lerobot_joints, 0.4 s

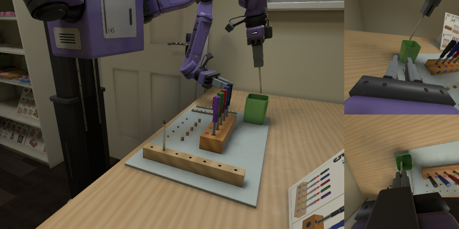R joints 117 -19 41 49 -14 -68 68, 604 116 225, 21 14 -97, -3 -99 -15, 5. L joints 113 23 4 125 -64 99 131, 498 208 109, 93 -31 -20, -32 -95 0, 24. Torso joints 764. Base. Camera 630 -701 333, -36 86 -37, 92 39 2
{"right_j1.pos": 117.1, "right_j2.pos": -18.8, "right_j3.pos": 40.6, "right_j4.pos": 48.9, "right_j5.pos": -13.8, "right_j6.pos": -68.4, "right_j7.pos": 67.6, "right_grip.pos": 5, "left_j1.pos": 112.9, "left_j2.pos": 22.9, "left_j3.pos": 4.1, "left_j4.pos": 125.3, "left_j5.pos": -63.7, "left_j6.pos": 98.5, "left_j7.pos": 131.3, "left_grip.pos": 25, "t1.pos": 763.7, "forward.pos": 0.0, "left.pos": 0.0, "turn_left.pos": 0.0}

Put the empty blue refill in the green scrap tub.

{"right_j1.pos": 111.0, "right_j2.pos": -18.3, "right_j3.pos": 41.3, "right_j4.pos": 49.1, "right_j5.pos": -21.5, "right_j6.pos": -63.6, "right_j7.pos": 68.4, "right_grip.pos": 0, "left_j1.pos": 113.0, "left_j2.pos": 22.9, "left_j3.pos": 4.1, "left_j4.pos": 125.3, "left_j5.pos": -63.7, "left_j6.pos": 98.5, "left_j7.pos": 131.3, "left_grip.pos": 25, "t1.pos": 763.6, "forward.pos": 0.0, "left.pos": 0.0, "turn_left.pos": 0.0}
